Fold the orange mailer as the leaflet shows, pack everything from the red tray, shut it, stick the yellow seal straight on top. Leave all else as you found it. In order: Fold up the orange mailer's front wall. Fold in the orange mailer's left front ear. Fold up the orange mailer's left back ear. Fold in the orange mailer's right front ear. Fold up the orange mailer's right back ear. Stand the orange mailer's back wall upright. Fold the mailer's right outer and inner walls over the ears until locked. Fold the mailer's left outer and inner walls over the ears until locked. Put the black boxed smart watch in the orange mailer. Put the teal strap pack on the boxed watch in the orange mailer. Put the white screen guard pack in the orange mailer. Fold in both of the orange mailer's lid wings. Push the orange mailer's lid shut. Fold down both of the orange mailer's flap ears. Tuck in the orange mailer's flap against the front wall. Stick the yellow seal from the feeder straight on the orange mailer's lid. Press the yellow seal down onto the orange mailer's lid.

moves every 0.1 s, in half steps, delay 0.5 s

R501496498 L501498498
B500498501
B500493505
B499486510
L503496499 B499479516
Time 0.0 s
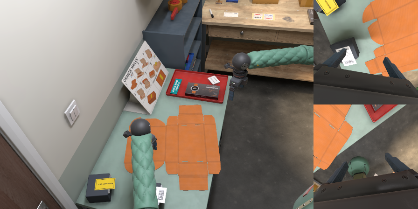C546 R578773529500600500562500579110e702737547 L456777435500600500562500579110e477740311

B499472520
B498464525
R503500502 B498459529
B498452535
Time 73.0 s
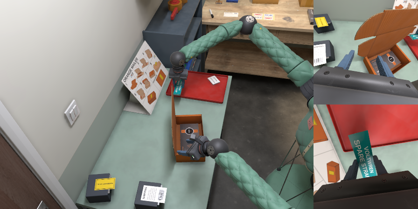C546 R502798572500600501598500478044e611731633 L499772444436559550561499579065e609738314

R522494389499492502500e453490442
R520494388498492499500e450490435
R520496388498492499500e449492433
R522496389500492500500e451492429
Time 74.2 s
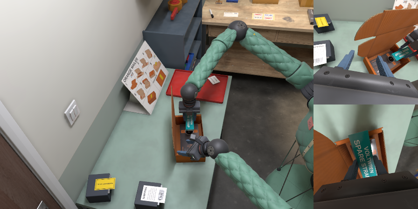C546 R512797504500600501600500494044e590720601 L499772444436558550561499579065e609738314

hold
hold
hold
R502496504
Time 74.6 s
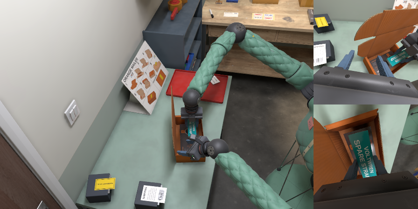C546 R514797495500600500600500496044e587719597 L499772444436559550561499579065e608737314

R501496505
hold
hold
hold
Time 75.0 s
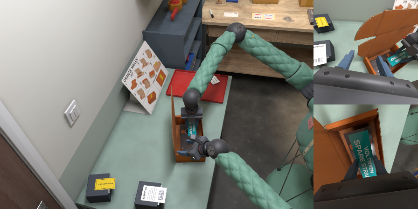C546 R514797495500600500600500496044e587719596 L499772444436558550561499579065e609738314

R490532501500498500500
R480568502500496500500
R483588501
R492580502e471542485
R502554501
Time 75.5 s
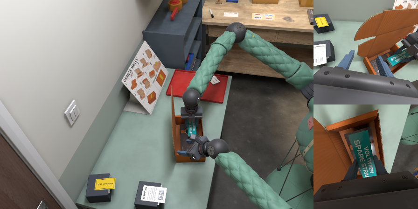C546 R514797495500600500600500496044e587719597 L499772444436558550561499579065e609738314

R504524500501498503515
hold
R503498502500500500500
hold
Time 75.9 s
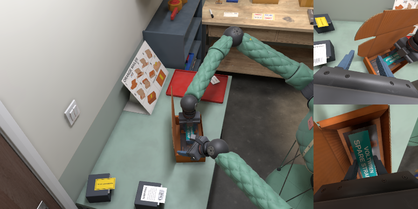C546 R510811495501600500600499498044e582727595 L499773444436559550561499579065e608738314

R501490503
R503452502
R510412506
R523402523500498500500e526468515
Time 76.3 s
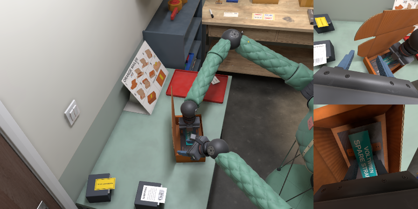C546 R511817495500600500600500498054e582728595 L500772444436558550561499579065e609737314

R537420548500496500503e537472536
R541456576500492500500
R543484596500490500504
R543500607500490500500e549522583
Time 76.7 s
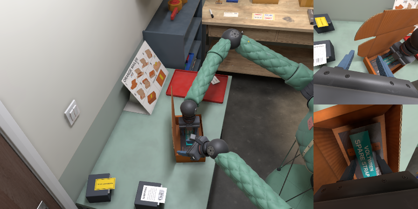C546 R511811495500600500600500498059e584725596 L499773444436559550561499579065e609737314

R543500604501490498500e552520577
R545498604501490498500e556522578
R544498606500490500503e560530580
R543500604500490500500e560532575
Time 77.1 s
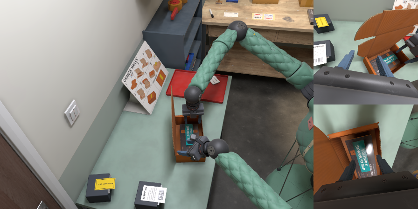C546 R517797504499600500600501501062e592720605 L500772444436558550561499579065e609738314

R545502608501490498500e564534573
R546500607501490498500e567536568
R544500603500490500503e567538563
R544500606500490500500e571540561
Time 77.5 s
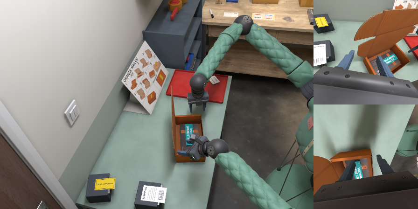C546 R527798529500600500600500510066e609725628 L499772444436558550561499579065e609738314

R544498603501490498500e569540555
R543500604501490498500e570548554
R543500604500490500504e574550551
R544500603500490500500e574546544
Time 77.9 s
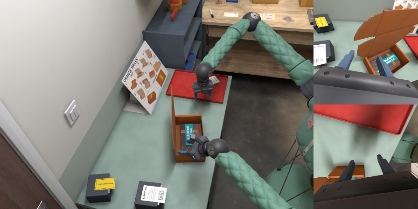C546 R535798548500600500599500516066e621730640 L500772444436558550561499579065e609738314

R544500603503490499500
R544498603503490499500
R544498603501490498503
R544502603500490500500
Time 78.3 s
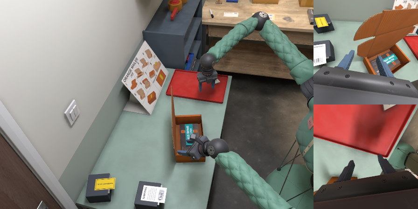C546 R545799573500600500597500524073e644742657 L499772444436558550561499579065e608738314

R540510596502492501500e564552522
R531536572503494499500e549540515
R519558542501496498500
R508550518
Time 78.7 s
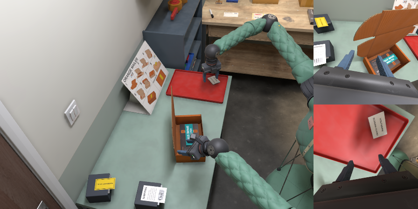C546 R553799593500600500595500531073e657751664 L500772444436559550561499579065e608738314

R503524507
R503504499502500501500
hold
R503494499
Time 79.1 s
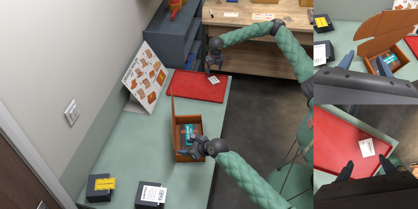C546 R561803612500600500593501537076e673764669 L500772445436559550561499579065e608738314

hold
hold
hold
R500496496
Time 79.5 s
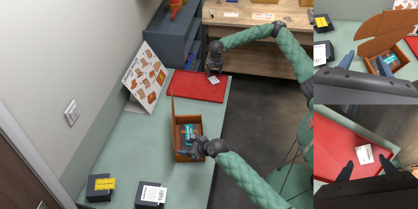C546 R562811615500600500593500537076e675767670 L499772444436559550561499579065e608738314

R501496494
hold
hold
hold
R499530495500498500500
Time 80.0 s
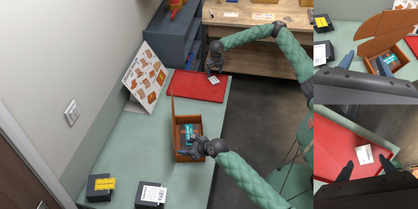C546 R562811615500600500593500537076e675767670 L499772445436559550561499579065e608738314

R496560491
R500560493
R502538497
R502518497
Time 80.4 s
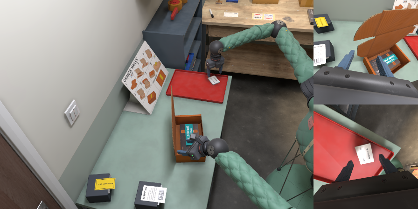C546 R562811615500600500593500537076e675767670 L499772444436559550561499579065e608738314

R502508497
hold
hold
R503498499500500500476
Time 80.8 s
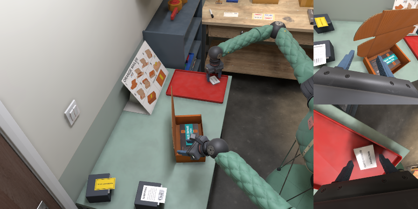C546 R561821614500600500592500538076e674769670 L499772445436559550561499579065e608738314

hold
R501496498
hold
R501488498
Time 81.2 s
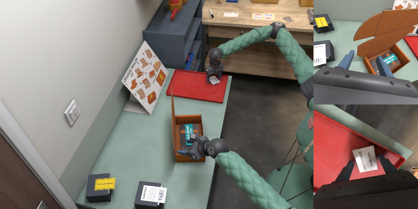C546 R561823614500600500592500538076e674769670 L500772444436559550561499579065e608738314

R504452498
R502412497500500500496
R499392490
R493396477500502500500
